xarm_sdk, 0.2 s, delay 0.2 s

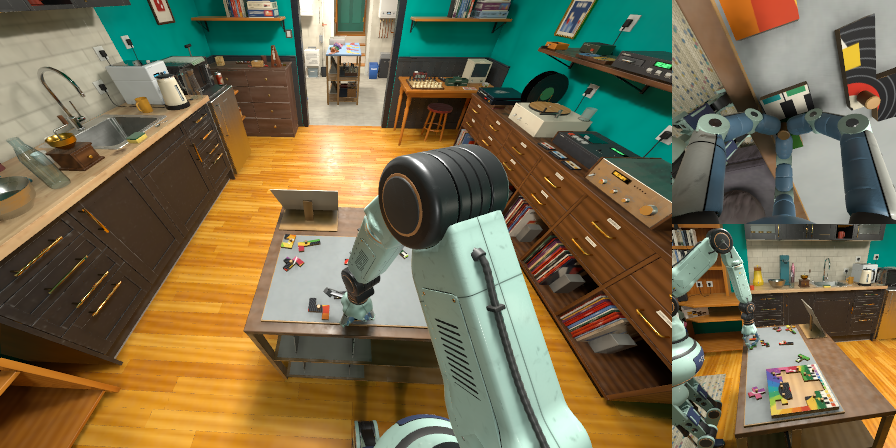R 346 160 822, 0 0 -100, 69 -73 0, 9, tips 0 -13 133, 11 6 133, -11 6 133. Base. Camera 50 212 1563, 70 2 -72, 3 -100 0
arm.set_servo_cartesian([346.1, 159.8, 822.4, 179.7, -0.1, 43.5])
arm.set_gripper_position(55)
arm.move_thumb(0.0, -12.9, 133.1)
arm.move_index(11.0, 6.0, 133.0)
arm.move_middle(-10.7, 6.2, 133.3)
base.move(0.0, 0.0, 0.0)

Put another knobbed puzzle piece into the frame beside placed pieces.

arm.set_servo_cartesian([356.7, 144.1, 859.7, 179.7, 0.0, 40.0])
arm.set_gripper_position(0)
arm.move_thumb(0.0, -1.0, 124.5)
arm.move_index(-4.3, -3.0, 119.5)
arm.move_middle(4.6, -3.1, 119.8)
base.move(0.0, -0.1, 0.0)
